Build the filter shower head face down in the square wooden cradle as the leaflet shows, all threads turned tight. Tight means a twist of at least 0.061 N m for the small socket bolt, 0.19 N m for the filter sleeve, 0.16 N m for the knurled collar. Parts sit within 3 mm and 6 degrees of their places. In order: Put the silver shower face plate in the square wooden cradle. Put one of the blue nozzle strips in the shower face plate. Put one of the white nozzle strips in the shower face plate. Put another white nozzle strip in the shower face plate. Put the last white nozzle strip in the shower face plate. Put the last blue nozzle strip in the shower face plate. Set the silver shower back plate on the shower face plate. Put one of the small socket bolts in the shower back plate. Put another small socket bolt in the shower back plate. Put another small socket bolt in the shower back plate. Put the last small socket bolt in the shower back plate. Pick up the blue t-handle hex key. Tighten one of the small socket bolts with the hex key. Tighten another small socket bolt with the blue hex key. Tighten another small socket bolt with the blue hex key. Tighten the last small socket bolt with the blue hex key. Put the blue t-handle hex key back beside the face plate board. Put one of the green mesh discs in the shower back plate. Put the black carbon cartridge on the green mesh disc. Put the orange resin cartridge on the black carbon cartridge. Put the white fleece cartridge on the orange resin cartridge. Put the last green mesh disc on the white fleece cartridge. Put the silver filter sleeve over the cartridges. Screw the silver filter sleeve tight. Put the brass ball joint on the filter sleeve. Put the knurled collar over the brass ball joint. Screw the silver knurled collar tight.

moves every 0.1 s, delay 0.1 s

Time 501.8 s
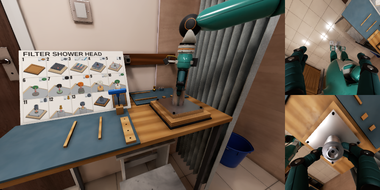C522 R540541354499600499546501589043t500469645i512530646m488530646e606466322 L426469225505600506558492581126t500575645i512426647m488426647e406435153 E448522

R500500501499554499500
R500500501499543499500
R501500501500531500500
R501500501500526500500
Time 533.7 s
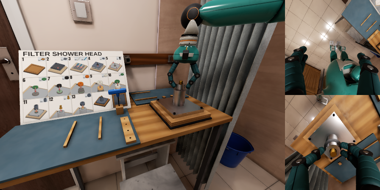C522 R541534354500600500402500522039t500471646i512528647m488528647e608474320 L426469225505600506558492581126t500575645i512426647m488426647e406435153 E448522

R500500500501442500500
R499499501501442501500
R500500500501442500500e500498500
R500500500501442500500
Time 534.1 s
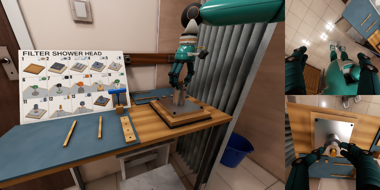C522 R541534354500600500420500440039t500471646i512528647m488528647e608474320 L426469225504600506558492581126t500575645i512426647m488426647e406435153 E448522

R499500500501442500500
R499500501501442500500
R499500501502442500500e499500501
R499500500501442501500
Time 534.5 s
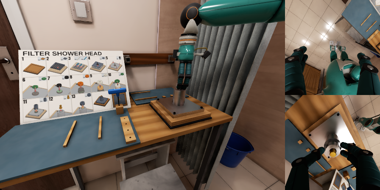C522 R541534354500600500493500400039t500471646i512528647m488528647e607474321 L426469225505600506558492581126t500575645i512426647m488426647e406435153 E448522

R500500499501446501500
R500501500501466500500
R499500500501487500500
hold
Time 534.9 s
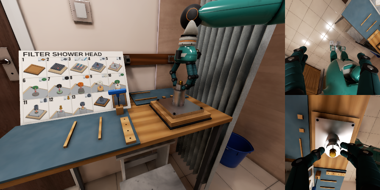C522 R540535354500600500552500415039t500471646i512528647m488528647e608475321 L426470225505600506558492581126t500575645i512426647m488426647e406435153 E448522

hold
Rt500505500i500495500m500495500
Rt500506500i500494500
Rt500506500i500494500m500495500
Rt500506500i500494500m500495500
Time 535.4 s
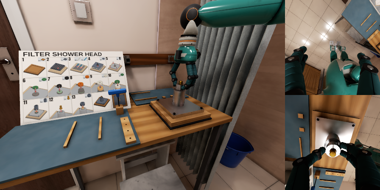C522 R540535354500600500553500415032t500475646i512524647m488525647e608475321 L426470225505600506558492581126t500575645i512426647m488426647e406435153 E448522

Rt500501500i500499500m500495500
Rt500505498i500496498m500497499
Rt500513495i500489496m500491497
Rt500521492i500484495m500486495
R500500500500504500500t500517494i500487496m500489496
R500499500499524500500t500516494e500497500
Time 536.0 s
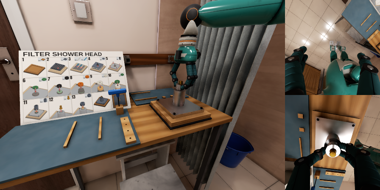C522 R540535354500600500553500415026t500478645i512522647m488521647e608475321 L426470225505600506558492581126t500575645i512426647m488426647e406435153 E448522

R501499500499545500500
R501500500499556500500
R501500500499558500500
R500499500498558499500t500518494i500486496m500487496e500495500
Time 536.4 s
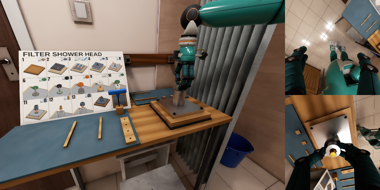C522 R541535354500600500500500400026t500478645i512522647m488521646e608475321 L426470225505600506558492581126t500575645i512426647m488426647e406435153 E448522

R500499499498558499500t500520492i500484495m500485495
R500500499499558500500t500522491i500482494m500484494
R500499499499558500500
R500499499498558500500t500521491e500497500
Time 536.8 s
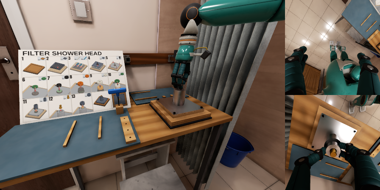C522 R541534354500600500424500435026t500478645i512522647m488521646e608473321 L426469225504600506558492581126t500575645i512426647m488426647e406434153 E448522

R500500499498558500500
R500499499499558500500
R499499499499558500500
R499499500499558500500
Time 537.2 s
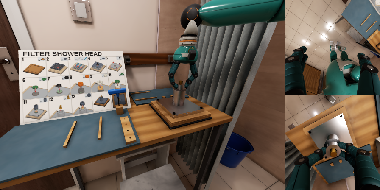C522 R541535354500600500401500515026t500479645i512522647m488521646e608473321 L426469225505600506558492581126t500575645i512426647m488426647e406435153 E448522

R499499500499558500500t500519493i500484495m500486495e498496501
R499499500499558500500t500517493i500485495
R499499500499558500500t500515494i500487496m500488496
R500500500499558500500t500517494i500486496m500487496
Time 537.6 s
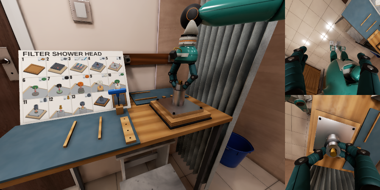C522 R541535354500600500446500584026t500478645i512522647m488521646e608472321 L426469225504600506558492581126t500575645i512426647m488426647e406435153 E448522

R500500500499559500500t500520492i500484494m500486495e501497499
R500499500498558500500t500517494i500486496m500487496
R500499500498558500500t500516494i500487496m500488496
R500500501499558500500t500517494i500486496
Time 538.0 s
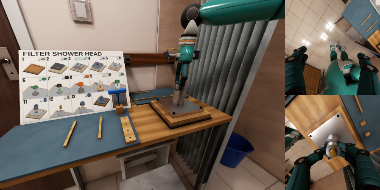C522 R540535354500600500529500596026t500478645i512522647m488521646e608471321 L426469225505600506558492581126t500575645i512426647m488426647e406435153 E448522

R500500501499558499500
R500499500498558499500t500516494i500488496m500489496e500495500
R500499500499555500500t500517494i500487496
R500500500499534500500t500519493i500486495m500487496
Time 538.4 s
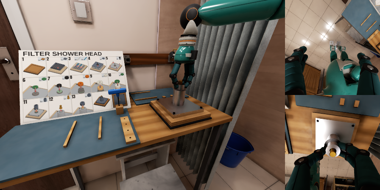C522 R540535354500600500591500541026t500478645i512522647m488521646e607471321 L426469225505600506558492581126t500575645i512426647m488426647e406435153 E448522

R500499500500513500500t500514495i500489497m500490497
Rt500505499i500496499m500497499
Rt500499500i500501500m500501500
Rt500498500i500502500m500502500
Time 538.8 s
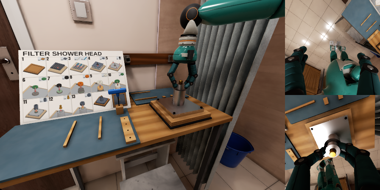C522 R540534354500600500599500511028t500476646i512522647m488522646e607470321 L426469225505600506558492581126t500575645i512426647m488426647e406435153 E448522

R500500500t500497500i500503500m500503500
Rt500496500i500504500m500504500
Ri500504500m500504500
hold
hold
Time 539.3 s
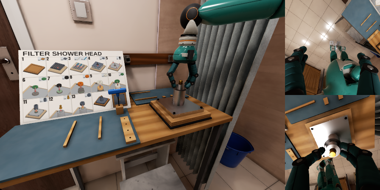C522 R540534354500600500599500511038t500472646i512527647m488527646e607470321 L426469225505600506558492581126t500575645i512426647m488426647e406435153 E448522

hold
R500500500500496500500
R500500500500476500500
R500500500501455500500
R500500500501445501500
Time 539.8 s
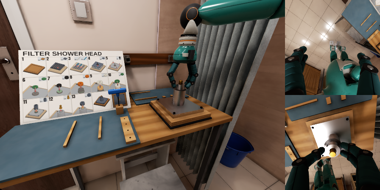C522 R540534354500600500597500525039t500471646i512528647m488527646e607471321 L426469225505600506558492581126t500575645i512426647m488426647e406435153 E448522

R500500499501442501500e501499499
R501500499501442500500
R501500500501443500500
R500500500501443500500
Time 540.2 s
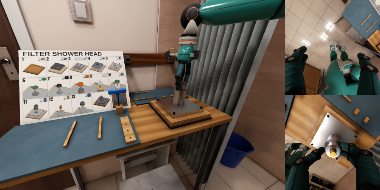C522 R540535354500600500546500589039t500471646i512528647m488527646e608471321 L426469225504600506558492581126t500575645i512426647m488426647e406435153 E448522

R500500500501442500500
R500500500501442500500
R501500500501442501500e501500499
R501500500501442501500
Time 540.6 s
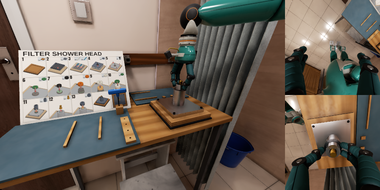C522 R540535354500600499463501593039t500471646i512528647m488527646e607472321 L426469225505600506558492581126t500575645i512426647m488426647e406435153 E448522

R500500500501442500500
R500500501502442500500
R500500501502442501500
R500500500501442501500e501499499
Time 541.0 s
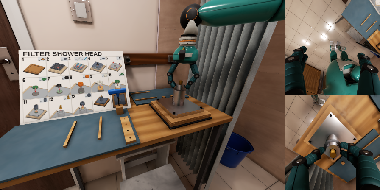C522 R541535354500600500406500533039t500471646i512528647m488527646e608473321 L426469225505600506558492581126t500575645i512426647m488426647e406435153 E448522

R500500500501442500500
R500500501501443500500
R500500501501443500500
R500500500501442500500
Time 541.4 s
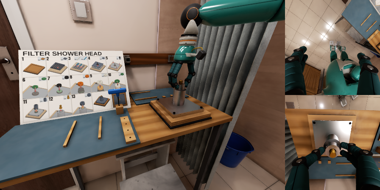C522 R541534354500600500413500451039t500471646i512528647m488527646e608473321 L426469225504600506558492581126t500575645i512426647m488426647e406435153 E448522

R500500500502442500500e500499500
R499500500502442500500
R499500500501442500500
R500500500501442500500
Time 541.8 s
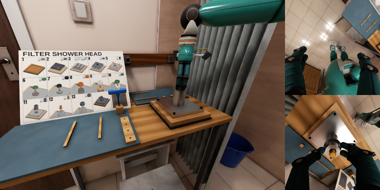C522 R541535354500600500481500402039t500471646i512528647m488527646e608474321 L426469225504600506558492581126t500575645i512426647m488426647e406435153 E448522

R500500500501446501500
R500500500501466501500e499498500
R500500500500488500500
hold
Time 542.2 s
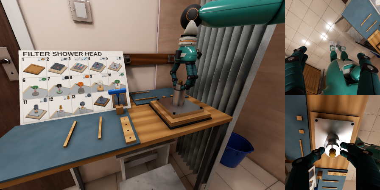C522 R540535354499600500550500413039t500471646i512528647m488527646e608474321 L426469225505600506558492581126t500575645i512426647m488426647e406435153 E448522

hold
hold
R499500501t500505499i500495499m500496500
Rt500506499i500494499
Rt500506500m500496500
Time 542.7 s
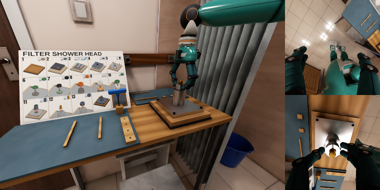C522 R540535354500600500551500414037t500472646i512527647m488527646e607473321 L426469225504600506558492581126t500575645i512426647m488426647e406435153 E448522

Rt500505500i500501500m500496500
Rt500499500i500501500m500495500
Rt500504498i500497499m500497499
Rt500512496i500490498m500492498
Rt500514496
R500500500500504500500t500511497m500493498
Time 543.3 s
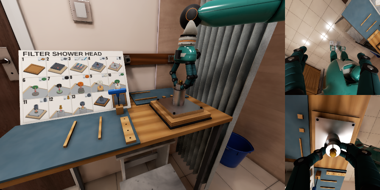C522 R540535354500600500551500414028t500478645i512523646m488522646e607473321 L426469225505600506558492581126t500575645i512426647m488426647e406435153 E448522

R500500500500523500500t500513496i500491498m500491497
R501500500500545500500t500515495i500489497m500489497
R501500500499556500500
R501500500498558500500t500515494i500488496m500489496
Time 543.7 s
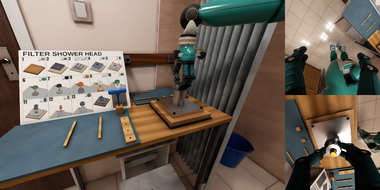C522 R540535355500600501509501400027t500478645i512523646m488522646e607474321 L426469225505600506558492581126t500575645i512426647m488426647e406435153 E448522

R501500499498558500500t500517493i500487496m500487496
R501500499499558500500t500518493e499496500
R500500499499558500500t500519492i500485495m500485495
R500500499499558500500t500520492i500484495
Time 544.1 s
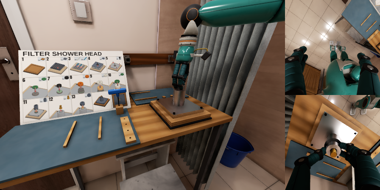C522 R541535354500600500431500428026t500479645i512523646m488522646e608473321 L426469225505600506558492581126t500575645i512426647m488426647e406435153 E448522

R500500499499558500500
R500500499498558500500
R499500499498558500500
R499500499499558500500
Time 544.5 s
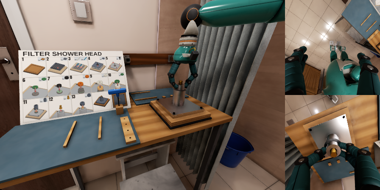C522 R541535354500600500400500506026t500479645i512523646m488522646e608473321 L426469225504600506558492581126t500575645i512426647m488426647e406435153 E448522

R499500500499557500500e500497500
R499500500499557500500
R499500500499558500500
R499500500499559500500
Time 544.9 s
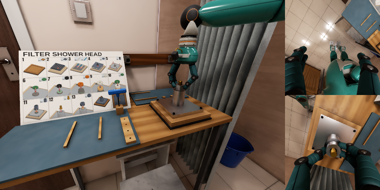C522 R541535354500600500438500579026t500479645i512523646m488522646e608473321 L426469225504600506558492581126t500575645i512426647m488426647e406435153 E448522

R499500500499558500500e500498500
R499500500499558500500
R499500500499558500500
R499500501499558500500e498497501
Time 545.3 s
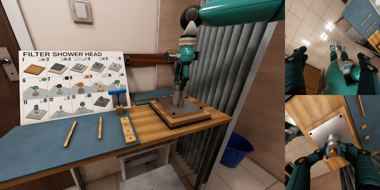C522 R540535354500600500519500598026t500479645i512523646m488522646e608473321 L426470225504600506558492581126t500575645i512426647m488426647e406435153 E448522

R500500501499558500500
R500500501499558500500
R500500501499558500500
R500500501499554500500e498496501
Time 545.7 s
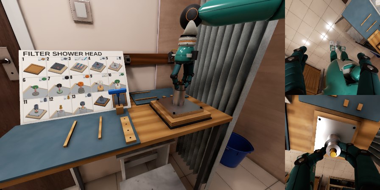C522 R540535354500600500587500550026t500479645i512523646m488522646e607472321 L426469225505600506558492581126t500575645i512426647m488426647e406435153 E448522

R500500501499535500500
Rt500515494i500488496m500488496
Rt500505498i500496499m500496499
Rt500499500i500501500m500501500
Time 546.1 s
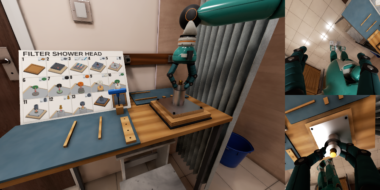C522 R540535354500600500599500511028t500477645i512523646m488522646e607470321 L426469225505600506558492581126t500575645i512426647m488426647e406435153 E448522

Rt500498500i500502500m500502500
Rt500498500i500503500m500503500
Rt500497500i500503500m500503500
Rm500503500
Rt500498500i500501500
R500500500500497500500t500498500
R500500500501477500500
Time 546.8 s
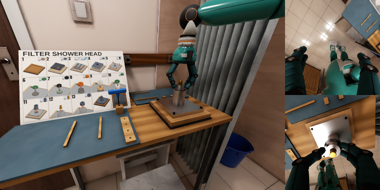C522 R540535354500600500599500511036t500473645i512527646m488527646e607470321 L426469225505600506558492581126t500575645i512426647m488426647e406435153 E448522

R500500499501455500500
R501500499501445500500
R501500500501443500500e501499499
R501500500501442500500
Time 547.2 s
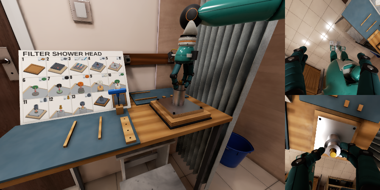C522 R540535354500600500573500568038t500472645i512527646m488527646e607472321 L426469225505600506558492581126t500575645i512426647m488426647e406435153 E448522

R500500499501442500500
R500499499501443501500
R501500500501443500500
R501500500501443500500e500499500
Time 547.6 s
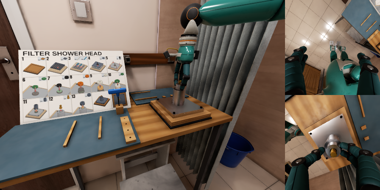C522 R540534354500600500497500600038t500472645i512527646m488527646e608472321 L426469225504600506558492581126t500575645i512426647m488426647e406435153 E448522

R500500500501442500500
R500500500501442500500
R501501501501443500500
R501500501501443500500
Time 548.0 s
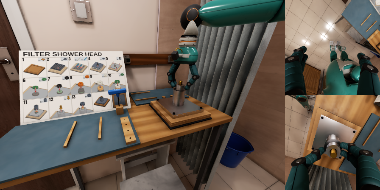C522 R541535354500600500422500563038t500472645i512527646m488527646e608473321 L426470225505600506558492581126t500575645i512426647m488426647e406435153 E448522

R500500501501443500500e500498500
R500500501501443500500
R500500501501442500500
R500500501501443500500
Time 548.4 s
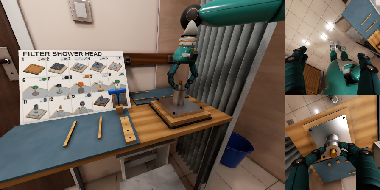C522 R541535354500600500401500483038t500472645i512527646m488527646e608473321 L426469225505600506558492581126t500575645i512426647m488426647e406435153 E448522

R500500500501443500500e500499500
R499500500501443500500
R499500500501442500500
R499500501502442501500e500501500
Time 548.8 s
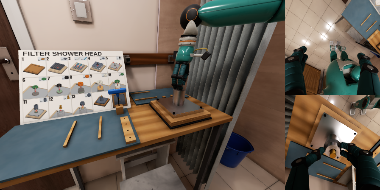C522 R540535354500600500447500415038t500472645i512527646m488527646e607473321 L426469225505600506558492581126t500575645i512426647m488426647e406435153 E448522

R500500500501443501500
R500500500501443500500
R499501500501447500500
R499500500501466500500
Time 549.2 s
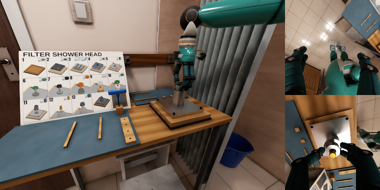C522 R540535354500600500528500404038t500472645i512527646m488527646e607474321 L426470225505600506558492581126t500575645i512426647m488426647e406435153 E448522

R500500500501487500500
hold
hold
hold
R500500501499500500500t500504500i500496500m500496500
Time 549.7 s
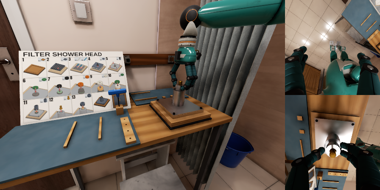C522 R540535354500600501547501412038t500472645i512527646m488527646e607475321 L426470225505600506558492581126t500575645i512426647m488426647e406435153 E448522

Rt500505500
Ri500495500m500496500
Rt500505500i500495500m500501500
Rt500501500i500499500m500499500
Rt500508497i500494498m500493498
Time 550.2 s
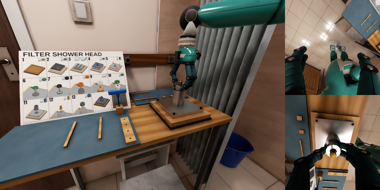C522 R540535355500600500547500412029t500477645i512523646m488524646e607475321 L426470225505600506558492581126t500575645i512426647m488426647e406435153 E448522

Rt500515494i500488496m500487496
Rm500489497
R500499500500504500500t500514495m500489497
R500499500500524500500t500514495i500488496e499495500
R500499500499545499500t500515495m500488497
R500499500499555499500
